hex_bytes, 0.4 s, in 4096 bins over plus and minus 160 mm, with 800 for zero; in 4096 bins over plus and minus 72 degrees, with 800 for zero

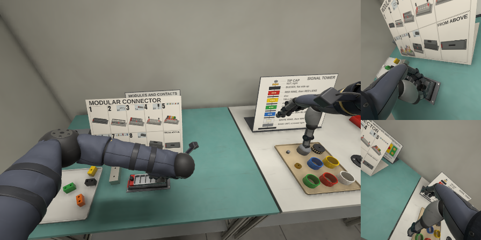R 326 317 310, 0 100 0, -10 0 99, 96, tips 15 -12 123, 21 106 124, 4 106 125, -13 107 122, -28 104 102. L -72 595 307, 0 100 0, 83 0 -56, 18, tips 15 -30 125, 24 -64 125, 7 -63 125, -10 -40 66, -21 -39 60. Base. Head -6 43. Camera 654, 0 68 73, 100 0 0

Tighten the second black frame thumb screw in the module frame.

8008008008008008000008008008008008008008008008008008008008008008008017F98067FF81092AEE78067BB7EA80182680180082F7EF800800800800800800800800800800800
